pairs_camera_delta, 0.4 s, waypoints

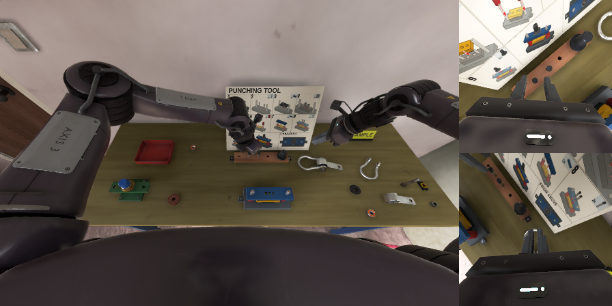R 355 -52 626, -35 30 89, 53 -71 46, 7. L 93 -19 684, 27 28 92, 70 60 -38, 35. Base. Head 0 57. Camera 652, 0 -54 -84

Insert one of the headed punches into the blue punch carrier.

R: position x=+0 y=+0 z=+0 grip=+2 | L: position x=+0 y=+13 z=+21 | base forward=+0 left=+0 turn_left=+0.0 | head pan=+0.1 tilt=-0.1
